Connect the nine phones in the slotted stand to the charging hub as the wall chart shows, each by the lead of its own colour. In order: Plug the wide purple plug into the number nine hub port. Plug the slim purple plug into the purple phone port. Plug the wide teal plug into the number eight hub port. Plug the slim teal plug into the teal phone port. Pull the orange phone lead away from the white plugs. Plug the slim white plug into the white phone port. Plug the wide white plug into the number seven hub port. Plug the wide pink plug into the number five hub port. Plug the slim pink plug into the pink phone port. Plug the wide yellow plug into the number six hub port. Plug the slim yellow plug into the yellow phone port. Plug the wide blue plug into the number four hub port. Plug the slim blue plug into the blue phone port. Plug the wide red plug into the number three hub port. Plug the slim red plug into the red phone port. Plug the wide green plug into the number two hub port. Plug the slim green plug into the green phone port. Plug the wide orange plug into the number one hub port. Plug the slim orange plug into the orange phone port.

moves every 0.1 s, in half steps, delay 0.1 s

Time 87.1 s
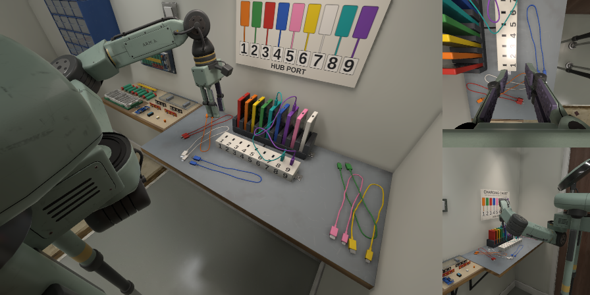C541 R490591398515598490441501419037e398554385

R433588492508500515500e452520474
R443580493508502513500
R461568497507502511500
R475564497507500509500
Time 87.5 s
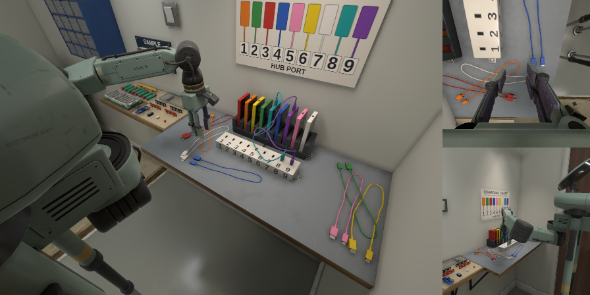C541 R477609397505600497440500420040e387558380

R488550498505500507500
R496534499503500506500
R500516500
hold
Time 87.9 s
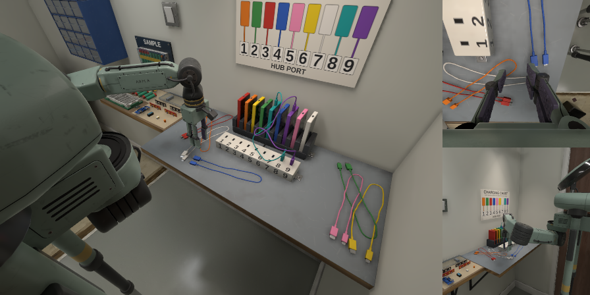C541 R475619397500600500440500420040e386561380

hold
hold
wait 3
R500516500500500500472
R500534502
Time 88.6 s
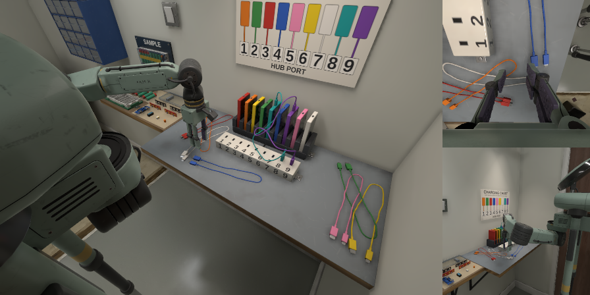C541 R475619397500600500440500420040e386562380

R502542502e505512505
R502540500
R500532500
R500524500
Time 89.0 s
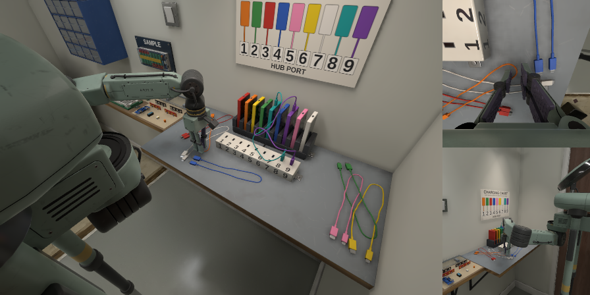C541 R475628397500600500440500420013e386565381

R500512500
hold
R500504500500500500494
hold
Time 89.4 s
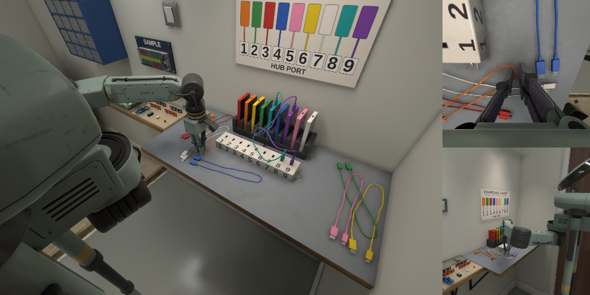C541 R475630397500600500440500420012e386566381

hold
hold
hold
hold
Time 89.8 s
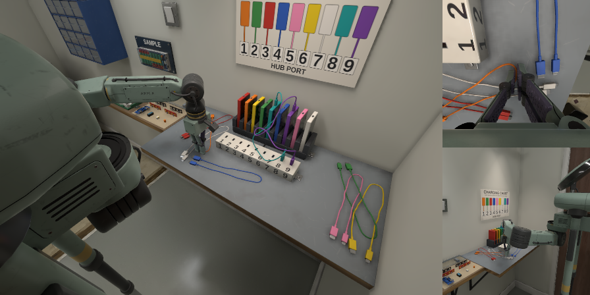C541 R475630397500600500440500420003e386566381

hold
R502502500500500500496
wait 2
R500502500500500500509
hold
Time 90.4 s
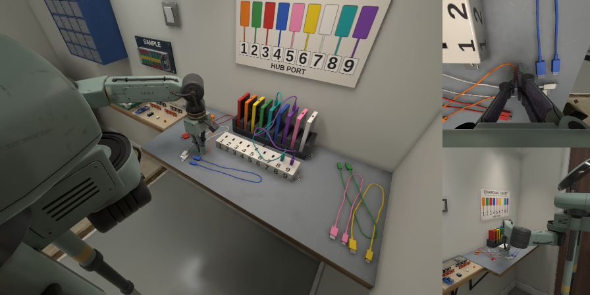C541 R475630397500600500440500420003e386566381

hold
hold
R500480500
R500452502
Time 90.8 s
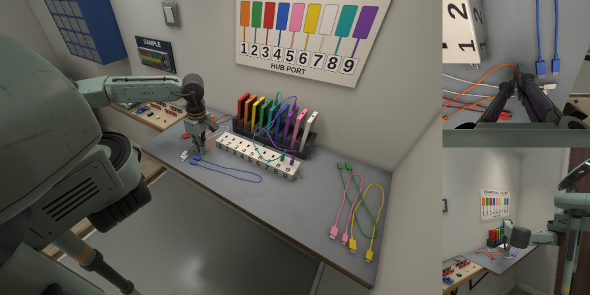C541 R475630397500600500440500420003e386566381

R502422512
R503404524e511454495
R506394531500500500500e518450496
R507388537e520452497
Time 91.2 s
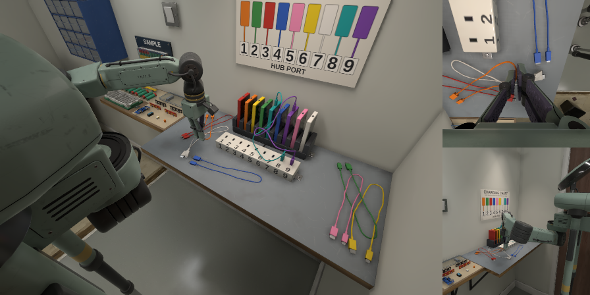C541 R475612400500600500441500420003e387560380

R507392537504500498500e522456497
R507390539505500495500e517458494
R507390537509500491500e515462492
R506388535513500488500e513464490
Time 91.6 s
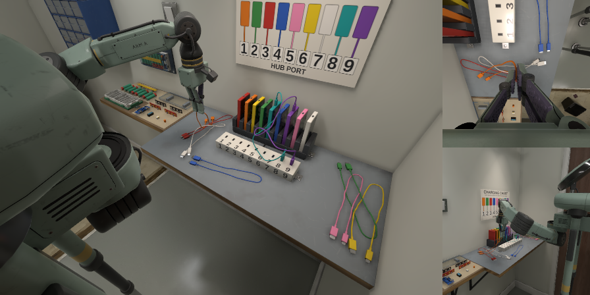C541 R477589409503600503441504420003e391550379

R506394533514500486500e509468489
R506402530514500486500e507472489
R505416526515500488500e508486497
R505432522513498490500e511506511
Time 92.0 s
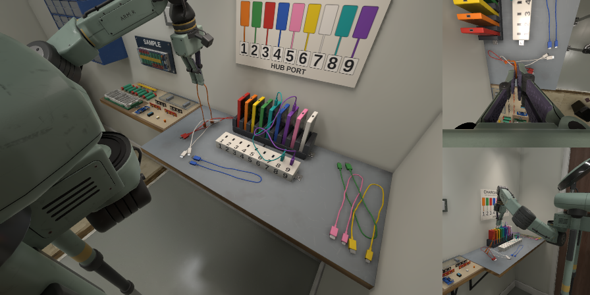C541 R478564416514598514442520421003e394543377

R504456516507498493500e510510513
R503470510505500493500
R501486504
hold
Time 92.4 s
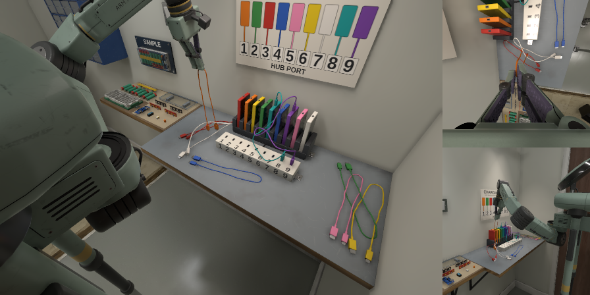C541 R479557418518597518443526422003e395544378

hold
hold
R500500500
hold
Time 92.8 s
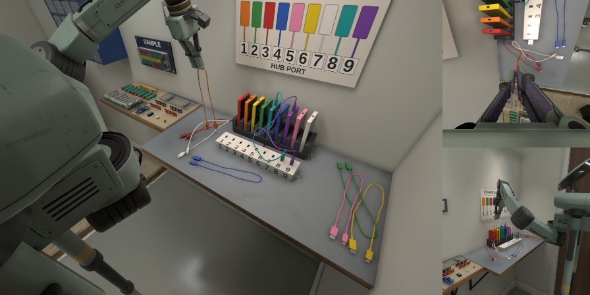C541 R479557418518597518443526422003e395544378

hold
R500500500500516500500
R500500500500536500500
R500500500500556500500
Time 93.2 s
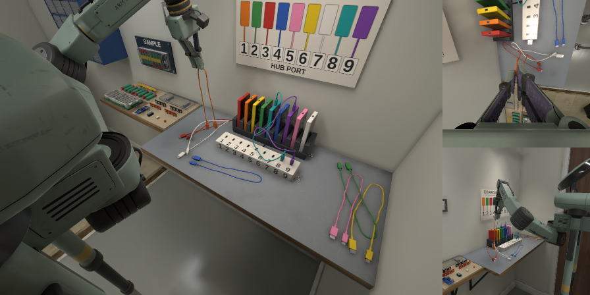C541 R479557418520597517437526427003e395545379

R502500500500570500500e511528521
R502500498500578500500e509510511
R500500498500580502500e508496503
R500500498500582500500e513496506
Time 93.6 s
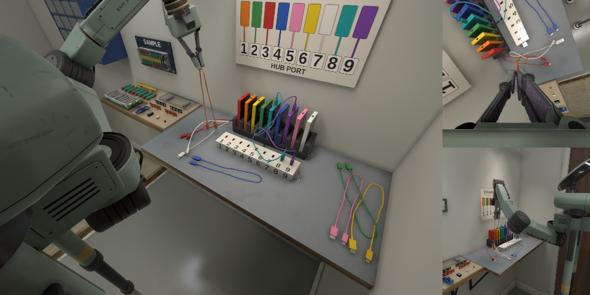C541 R479557418526597505409526468003e396550383

R500500498500578500500e515498508
R500500500500566500500e517492506
R500500498500552500500
R500500498500538500500e515502510
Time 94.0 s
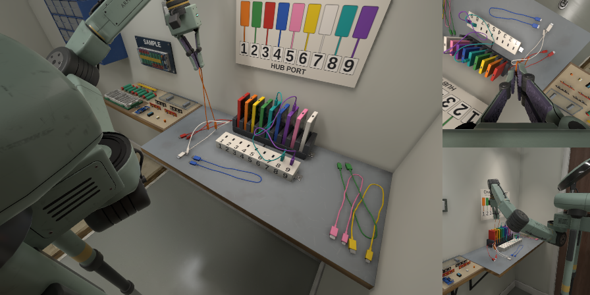C541 R479557418524597491405526519003e400549384

R500500500500526500500e508494503
R500500500500512502500
hold
hold
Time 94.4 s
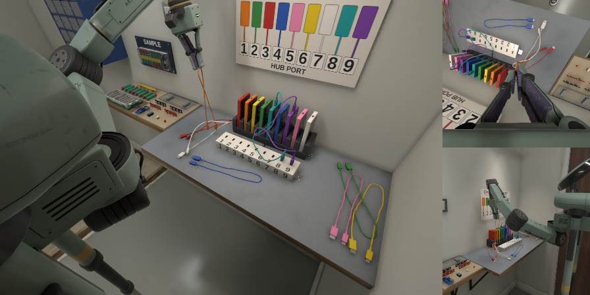C541 R479557417522597487409525534003e402548385

hold
R500498500506516503500
R498496500515534506500e510488499
R500494502529552506500e498472484
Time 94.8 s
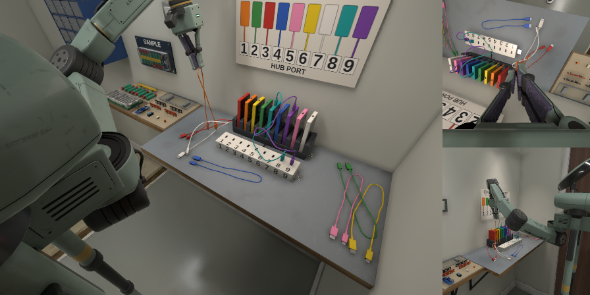C541 R479557417520597488412523542003e403548385

R498492502541564505500e485478480
R498490502543570505500e487498492
R500492502537570505500e488514502
R502492502533568504500e483504492
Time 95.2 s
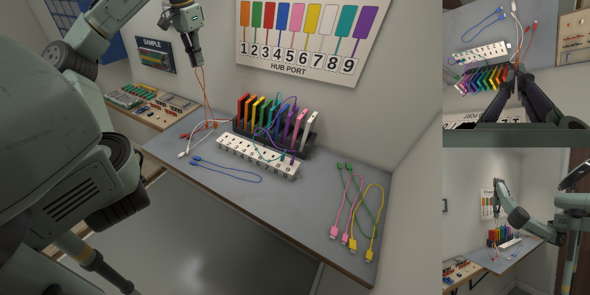C541 R479555418515599509442502582003e401545383

R500492502531564502500e474498483
R500492502526558501500e476508489
R500494500520546499500e484518498
R500496502514532500500
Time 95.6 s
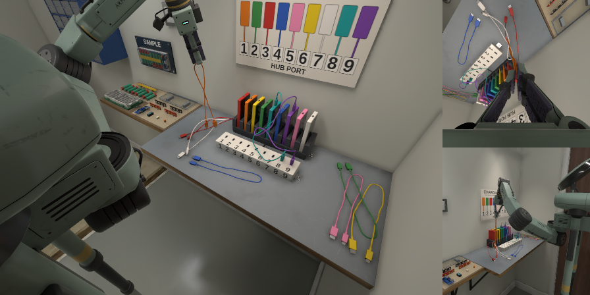C541 R479554418520596521484482597003e397546381

R500496500510520499500
R502498500504510499500
R500500500502504500500
hold
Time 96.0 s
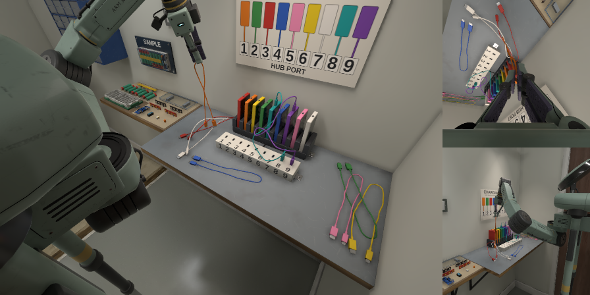C541 R479553418523594524496476597003e395549381

hold
R500500500
R499500504498494500500
R493500511494482499500
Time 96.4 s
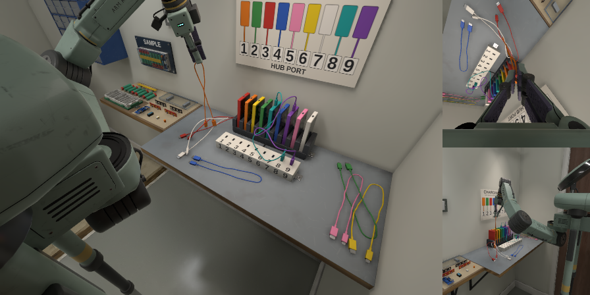C541 R479553418524594525496476597003e395549381

R487500522490464497500
R482502533485448496500e503478492
R478500537483438494500e505474489
R477500539483434492500e505478491
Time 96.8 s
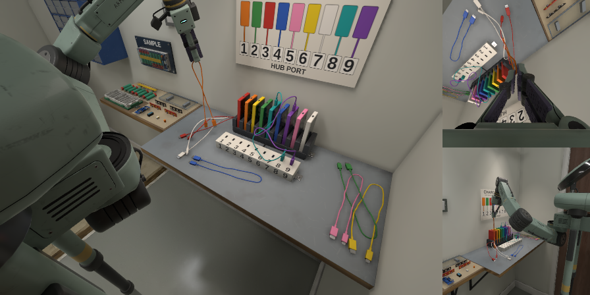C541 R476553424519596522467485593003e396546380

R477500539485434490500e503484492
R480500535489442489500e501488494
R485498526493450489500e499492494
R492498515493458491500e499492494
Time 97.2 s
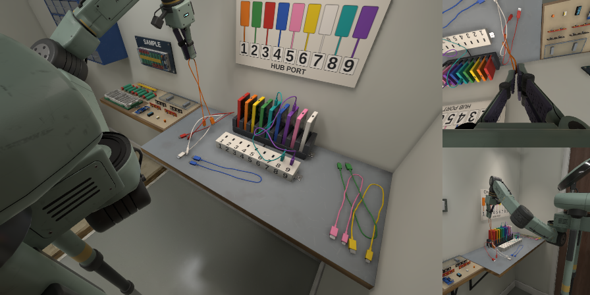C541 R471553431516597519428498570003e397543379

R499496496491460491500
R509494477489456491500e500496498
R519492457488448487500e498504502
R525492446486436482500e494502497
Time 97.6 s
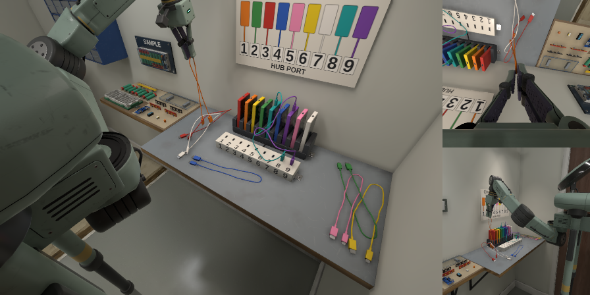C541 R473552428517597518408509538003e397542378

R525490446487434479500e489500491
R522490451490440481500e489504495
R519492457492448483500e489504495
R516494466494456485500e492506497
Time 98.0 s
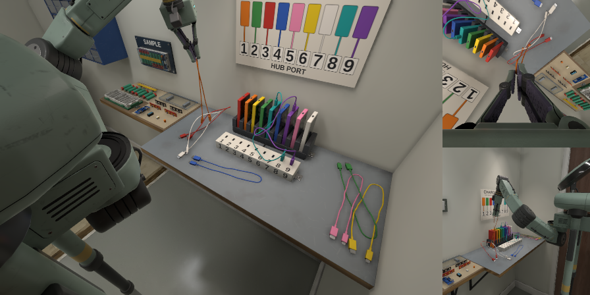C541 R478550417522595520403524493003e394542377

R513494474496466486500
R508496483499478490500
R505498489499488496500
R503498496500494498500
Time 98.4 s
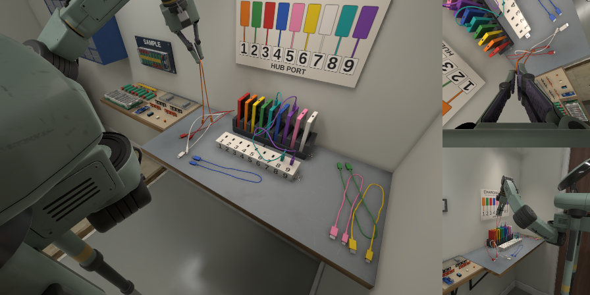C541 R480550413525594523408531476003e393542375

R502500500
hold
hold
hold
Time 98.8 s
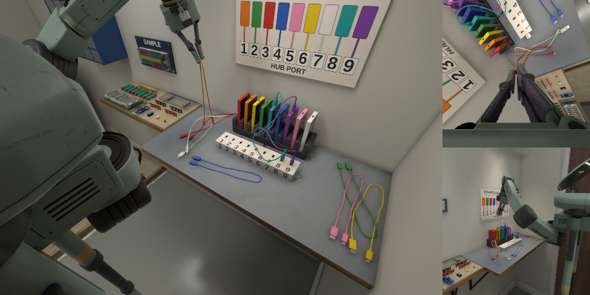C541 R480550413525594523409531474003e393542375

hold
hold
hold
hold
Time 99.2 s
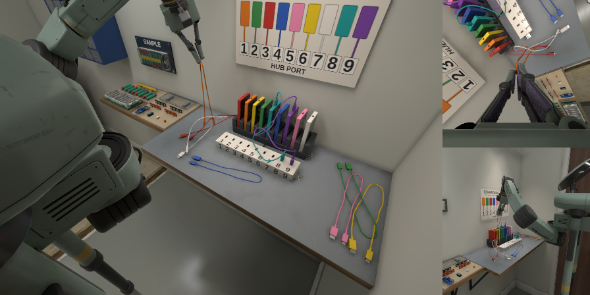C541 R480550413525594523408531474003e393542375

hold
hold
hold
hold
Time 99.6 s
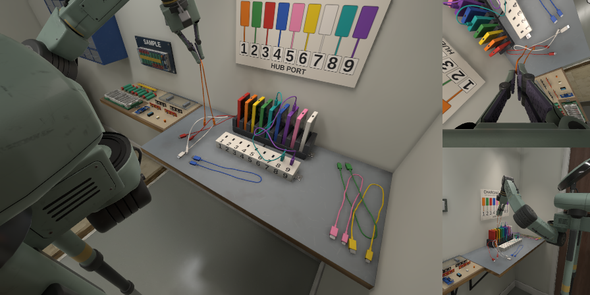C541 R480550413525594523408531474003e393542375

hold
R495514507492486503500e507508511
R488532514487472506500
R483548522481460508500
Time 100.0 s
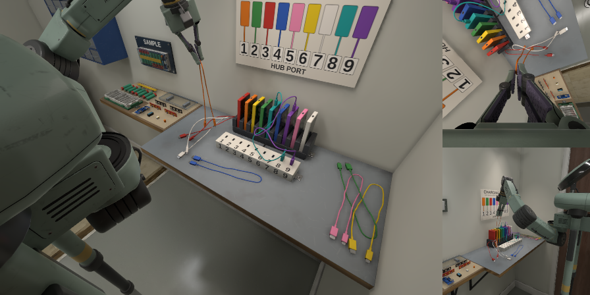C541 R479552414522595522410529467003e393542376

R477550525479454509500
R475548529481456508500
R472544534487464508500
R465544543491466507500e496502499
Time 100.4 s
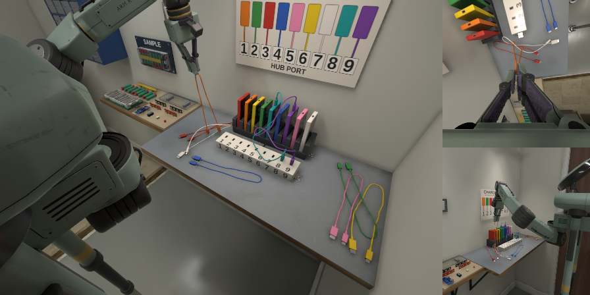C541 R474562420511599513424516437003e395542377

R458546550493466507500e494504499
R456540552495470507500e496506501
R458532552497476504500
R454516554498484502500
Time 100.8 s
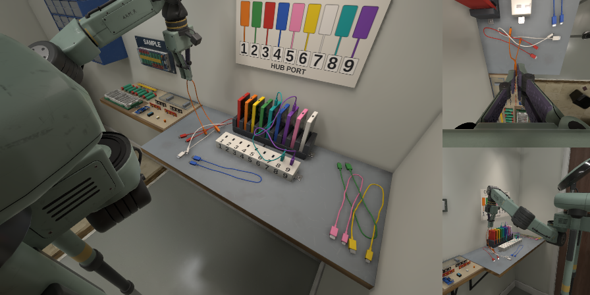C541 R466571430503600509440509421003e394544378

R449508563500488502500
R451502561500492502500e505504505
R457502556e507500505
R465498545502496502500
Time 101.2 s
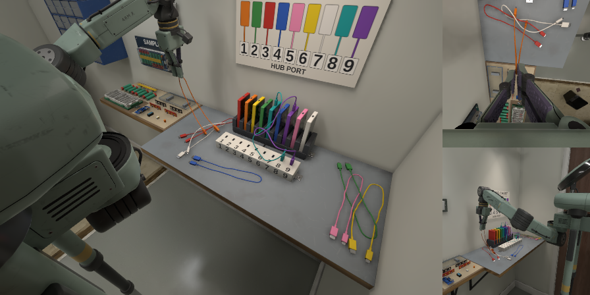C541 R455573443502600508447507416003e394546379

R477500529
R490500513
hold
hold
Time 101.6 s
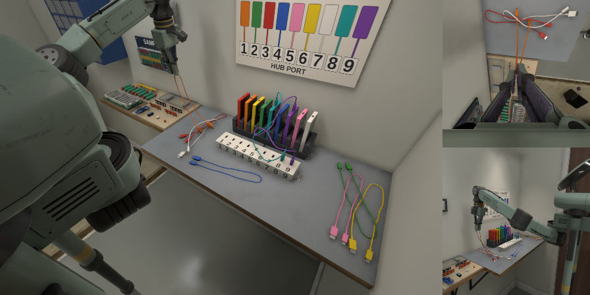C541 R451573448501600509448508415003e395546380

hold
R521492487502500498500
R541486473506500497500
R560480462508500497500
